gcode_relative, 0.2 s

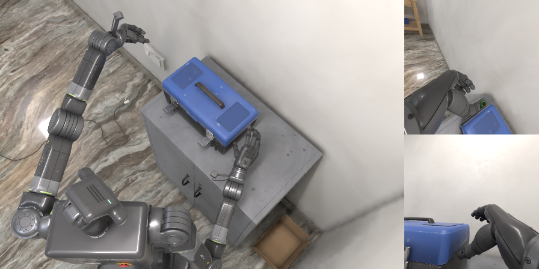R 398 -472 171, 95 0 -32, 28 -51 81, 92, tips 15 -7 124, 21 100 126, 4 100 125, -13 101 122, -28 99 105. L 719 -75 385, 22 -77 -61, -86 -44 26, 34, tips 15 -23 125, 21 -71 125, 4 -72 125, -12 -72 121, -27 -74 109. Camera -178 -299 1465, 41 -1 -91, 1 -100 1

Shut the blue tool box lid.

T1 G91 G1 X-12.7 Y-12.6 Z3.6 A0.0 B0.0 C0.0 S91.2
T2 G91 G1 X0.4 Y0.2 Z-0.3 A0.0 B0.0 C0.0 S33.7
